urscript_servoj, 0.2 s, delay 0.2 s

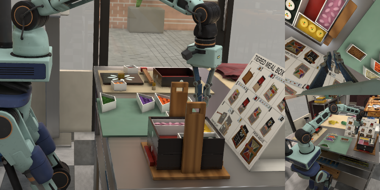R joints 23 60 -26 53 28 71 -95, 594 -358 142, 5 4 -100, -76 65 -1, 11. Torso joints 379. Base. Camera 185 -1769 578, 14 95 -28, 99 -14 5
servoj([0.3975, 1.0525, -0.4529, 0.9240, 0.4829, 1.2354, -1.6615])
rq_move(235)
set_torso([0.379])
set_base([0.000, 0.000, 0.0000])

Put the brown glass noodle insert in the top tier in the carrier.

servoj([0.2268, 0.9136, -0.3573, 1.3001, 0.3679, 0.9950, -1.9720])
